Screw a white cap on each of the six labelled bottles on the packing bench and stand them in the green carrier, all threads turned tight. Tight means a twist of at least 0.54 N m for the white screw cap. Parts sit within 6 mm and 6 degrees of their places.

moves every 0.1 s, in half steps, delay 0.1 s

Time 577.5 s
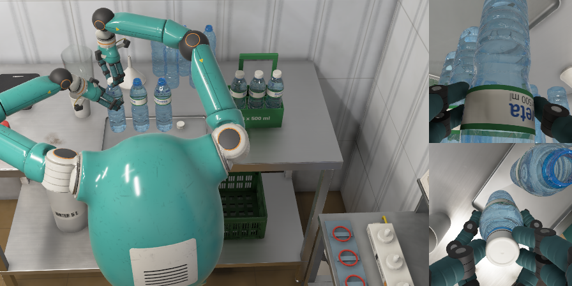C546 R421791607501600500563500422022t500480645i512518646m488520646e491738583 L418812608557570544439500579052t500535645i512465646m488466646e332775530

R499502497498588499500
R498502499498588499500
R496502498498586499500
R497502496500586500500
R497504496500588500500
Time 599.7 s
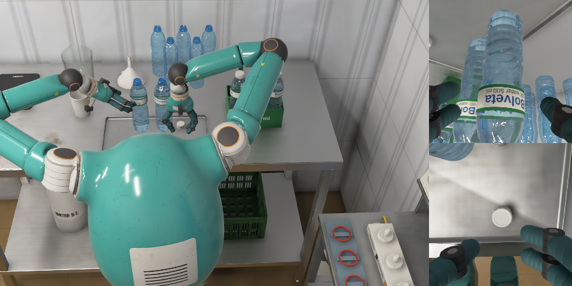C546 R480826582501600500600499509037t500473645i512526647m488526646e551745585 L429806601558569544439500580073t500545645i512455646m488456646e334773533

R500522500
hold
hold
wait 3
R502500501
hold
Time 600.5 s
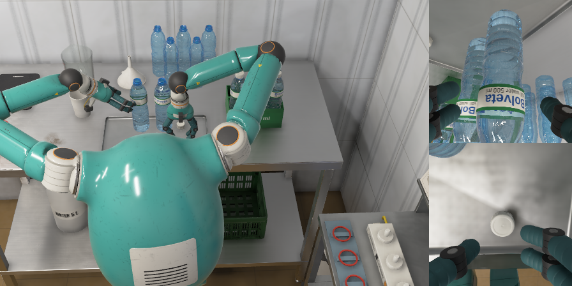C546 R480832582500600500600500509037t500473645i512526647m488526646e550749586 L429806601558569544439500580073t500545645i512455646m488456646e334773533

hold
hold
R501516503 L510506510500498500500
R501534503 L525514521
R503548504 L537522532
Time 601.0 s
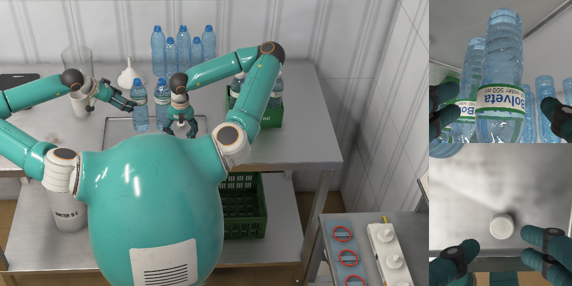C546 R480834582501600500600499509037t500473645i512526647m488526646e550749587 L430807602557569544439500579073t500545645i512455646m488456646e335773534

R503552504 L543522535
R502542501 L536520529e530510537
R500528500 L526514519
R498512499 L513506509
hold
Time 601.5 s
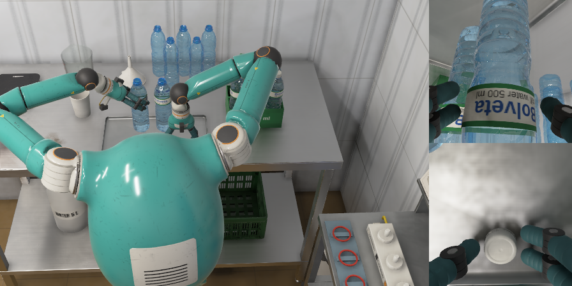C546 R481845583500600500600500509037t500473645i512526647m488526646e549756589 L440812610557569544439500579073t500545645i512455646m488456646e342777545

R500500500
hold
Rt500504500i500495500m500496500 Lt500496500i500505500m500505500
R500502500t500505500m500495500 Lt500488500i500513500m500512500
Rt500505500i500494500 Lt500488500i500513501m500512500
Rt500505500i500495500m500495500 Lt500498500i500502500m500502500
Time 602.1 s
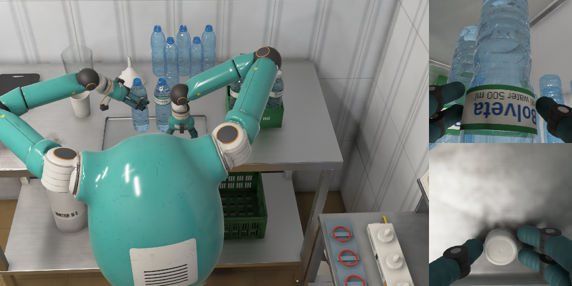C546 R481845583500600500600500509030t500476645i512523647m488523646e549756590 L440812610557569544439500579058t500538645i512463646m488463646e343777545

Rt500502500i500498500m500498500 Lt500495499i500504500m500503500
Rt500507497i500495498m500494498 Lt500489498i500508499m500507499
Rt500512495i500491497m500491497 Lt500486497i500511498m500510498
Rt500513495i500490497m500490497
Rm500489497 Lt500485497i500513498m500512498
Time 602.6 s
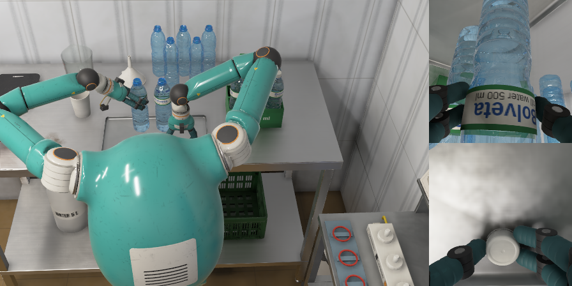C546 R481845582500600500600500509023t500480644i512520646m488521646e548756590 L440812610557569544439500579053t500535645i512465646m488465646e343777545

hold
Rt500512496
hold
R500498500
R500484500
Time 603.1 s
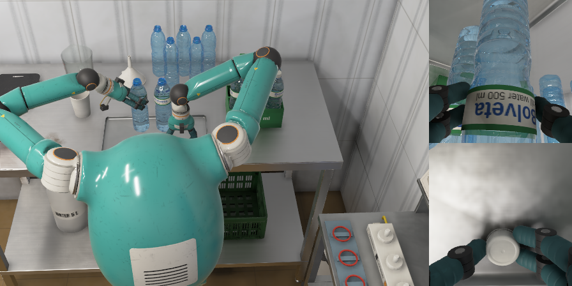C546 R481845582500600500600500509023t500480645i512519646m488520646e548756590 L440812610557569544439500579052t500535645i512466646m488466646e343777545

R500464500500498500500e506474489
R500438500500480500500e514460483
R500418500500460500500e517456477
R500406500500446500500e521456475
R500398500500438500500e522458473
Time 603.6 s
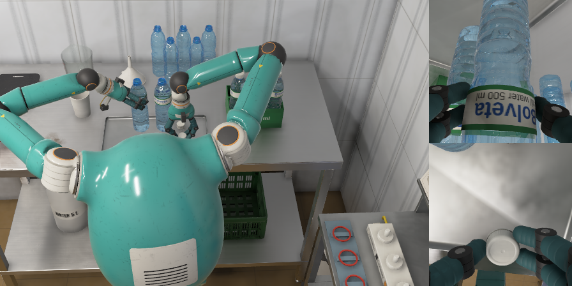C546 R481830582500600500596500529023t500480645i512519646m488520646e551749586 L440812610557569544439500579052t500535645i512466646m488466646e343777545

R500398500500434500500e516464475
R498398499500434500500e513468477
R498398499498434499500e506470481
R497398501498430499500e502472483
R489400508500424500500e491476491
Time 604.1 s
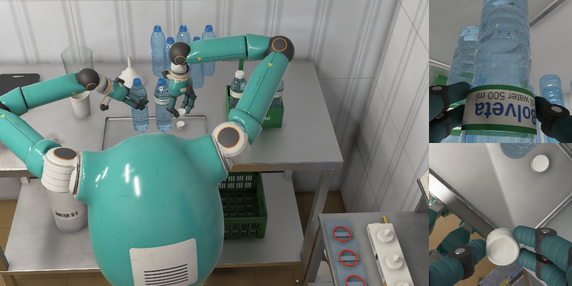C546 R481802583500600500561500579023t500480645i512519646m488520646e555739579 L440812610557569544439500579052t500535645i512466646m488466646e343777545

R481404514500420500500e477480501
R463414525500412500500e455488516
R446428536500408500500e435492526
R431448547500410500500e419496531
R423470553500414500500
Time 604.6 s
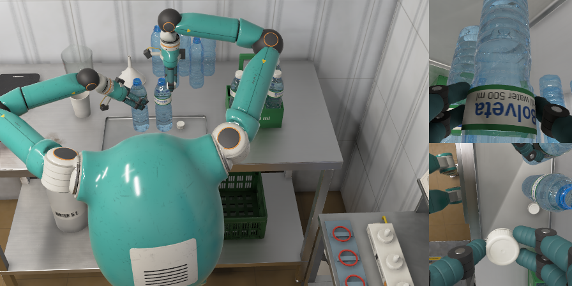C546 R471778589499600499486501599023t500480645i512519646m488520646e546734581 L440812610557569544439500579052t500535645i512466646m488466646e343777545

R416486557502420501500
R416500557502428501500
R420506554502436501500
R429508550502444501500
R448508537502458501500
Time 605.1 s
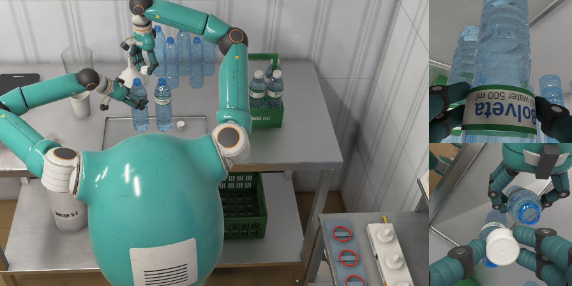C546 R449776604500600498426501567023t500480645i512519646m488520646e521739589 L440812610557569544439500579052t500535645i512466646m488466646e343777545

R464506524502472501500
R483502511502486501500
hold
hold
R502500501502500501500
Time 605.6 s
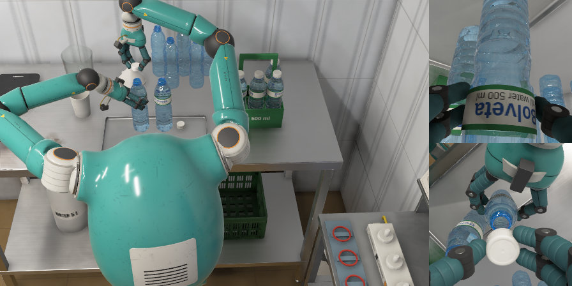C546 R442777609500600499415501553023t500480645i512519646m488520646e511741589 L440812610557569544439500579052t500535645i512466646m488466646e343777545

hold
R500502500
R498512499
R498524499
R499536497503500499500e509508505
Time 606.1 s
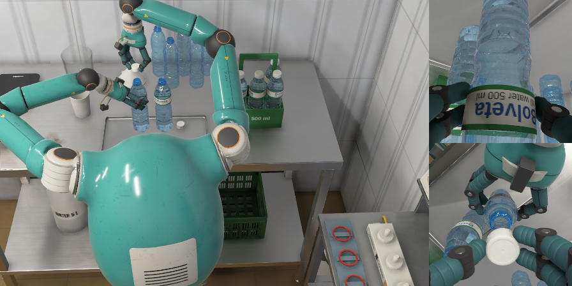C546 R442778609500600500415500553023t500480645i512519646m488520646e511741590 L440812610557569544439500579052t500535645i512466646m488466646e343777545

R499542497e509510505
R499536497
R500526500
R500514500
hold
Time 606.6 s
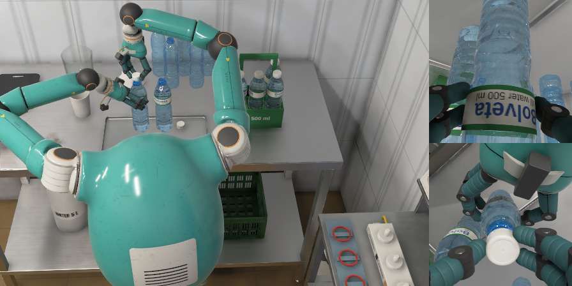C546 R442787608500600501415500553023t500480645i512519646m488520646e513744591 L440812610557569544439500579052t500535645i512466646m488466646e343777545

R500500500
hold
hold
R500502500
R500506500
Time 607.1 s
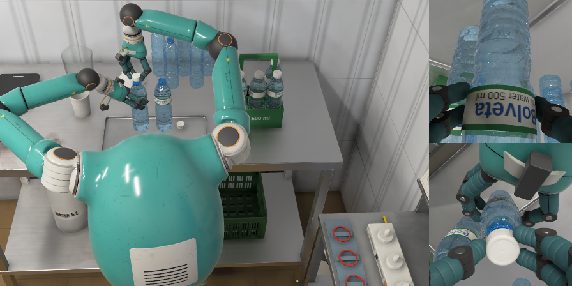C546 R442788608500600501415500553023t500480645i512519646m488520646e513745591 L440812610557569544439500579052t500535645i512466646m488466646e343777545

R500510500
R500510500
R500510500
R498512499
R500498500t500511497m500488496
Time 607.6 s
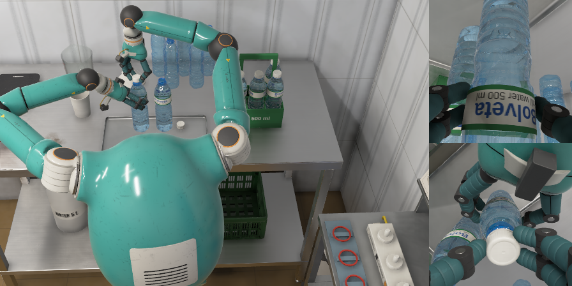C546 R442789608500600501415500553023t500480644i512519646m488521647e514746592 L440812610557569544439500579052t500535645i512466646m488466646e343777545

hold
hold
hold
hold
hold
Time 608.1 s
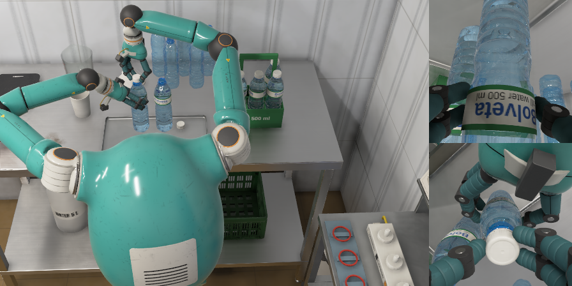C546 R442789608500600501415500553023t500480645i512519646m488520646e514746592 L440812610557569544439500579052t500535645i512466646m488466646e343777545

R498502499500516500500
R498504499500550500500
R500504500500578500500
R500502500500586500500
R500500500500586500500
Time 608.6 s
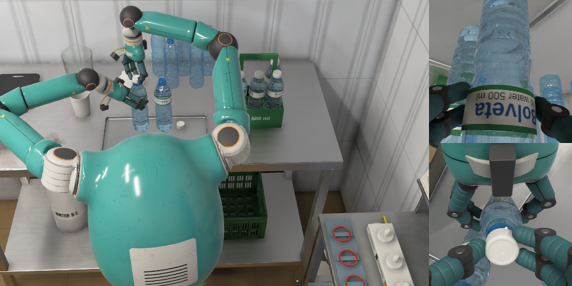C546 R442789608500600501444500583023t500479645i512519646m488520646e514745591 L440812610557569544439500579052t500535645i512466646m488466646e343777545

R500504500499588502500
R500506500499588502500
R502506501498586499500
R500504500498586499500
R500502500500588500500
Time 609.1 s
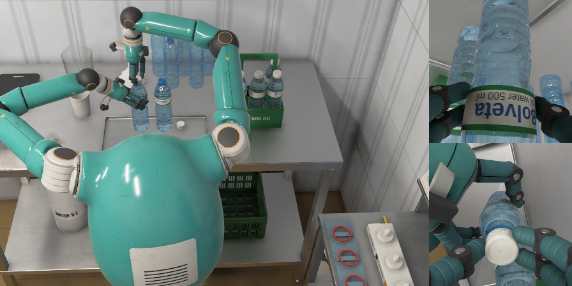C546 R442791608500600500522500598023t500479645i512518646m488520646e514742590 L440812610557569544439500579052t500535645i512466646m488466646e343777545

R500502500500588500500
R500502500500586500500
R500504500500586500500
R500504500500588500500
R500504500500588500500
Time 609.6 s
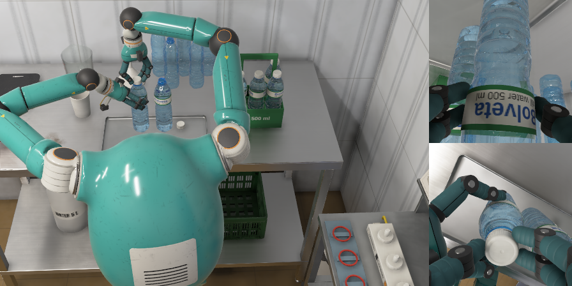C546 R442791608500600501587499550023t500479645i512518646m488519646e514739589 L440812610557569544439500579052t500534645i512466646m488466646e343777545

R503504499499588502500
R501504498497586501500
R500504500498586499500
R500504500500586500500
R501504498500588500500
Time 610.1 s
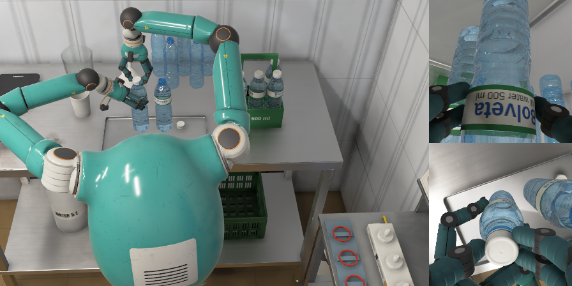C546 R442791608500600501596500471023t500479645i512518646m488519646e514736587 L440812610557569544439500579052t500534645i512466646m488466646e343777545

R501504498498588499500
R499504497498586499500
R498504499500586500500
R498504499499586502500t500513495i500493498m500490497
R499504497499588502500
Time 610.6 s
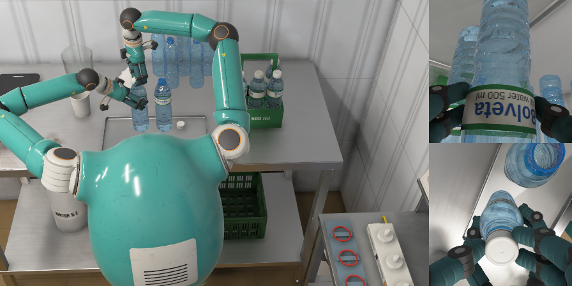C546 R442791608500600501543501410023t500479645i512518646m488519646e513732585 L439812610557569544439500579052t500534645i512466646m488466646e343777545

R499504497498588499500
R498504499498586499500
R498504499500586500500
R498504499500586500500
R498506499499586502500
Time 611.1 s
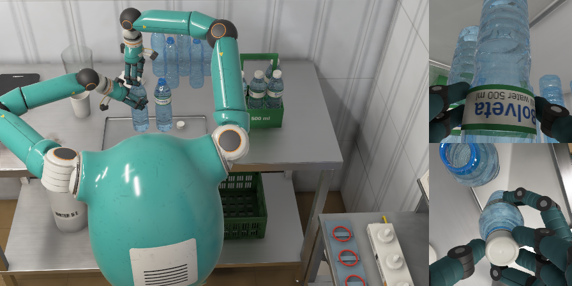C546 R442791608500600501463501407023t500479645i512518646m488519646e512728582 L439812610557569544439500579052t500534645i512466646m488466646e343777545

R496506498499588502500
R498506499498588499500
R498506499498586499500
R498506499499586502500
R498506499499586502500
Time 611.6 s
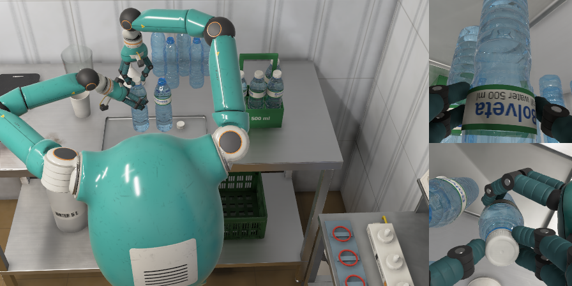C546 R442791608500600501407501463023t500479645i512518646m488519646e510723578 L439812610557569544439500579052t500535645i512466646m488466646e343777545

R497504501500570500500
R497504501500536500500
hold
hold
R500502500500500500500t500510496i500494498m500492497
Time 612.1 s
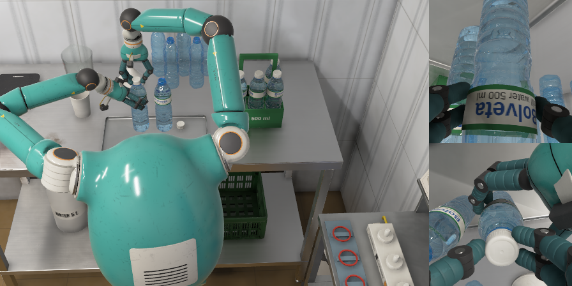C546 R442791608500600501400500503023t500479645i512518646m488519646e508720575 L439812610557569544439500579052t500535645i512466646m488466646e343777545

R498502499t500504499i500498499m500497499
Rt500499500i500501500m500501500
R497502501500492500500t500498500i500502500m500502500
R497502501500454500500t500497500i500503500m500503500
R498502499500414500500t500497500i500504500m500504500
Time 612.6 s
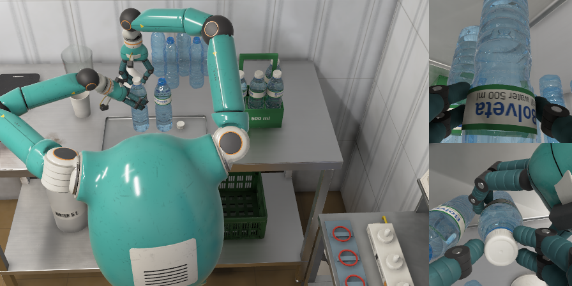C546 R442791608500600501400500498027t500476645i512520646m488521646e508720575 L439812610557569544439500579052t500535645i512466646m488466646e343777545

R500500500500396500500t500497500i500504500
R502500501500392500500
R501500503502392501500i500502500
R500500500503392499500i500502500m500501500
R500502500501394498500i500502500m500501500
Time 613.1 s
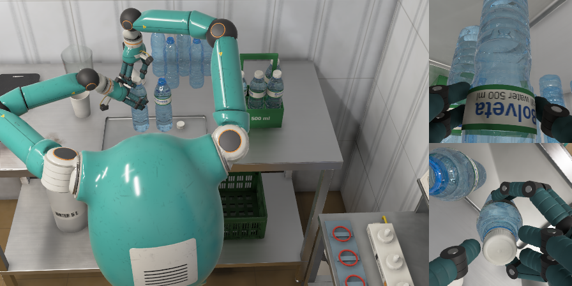C546 R442791608500600501446501416034t500473645i512524646m488525646e512727581 L440812610557569544439500579052t500535645i512466646m488466646e343777545

R500502500500394500500
R500500500502392501500m500501500e507518513
R500500500503392499500
R500500500501394498500
R500502500500394500500
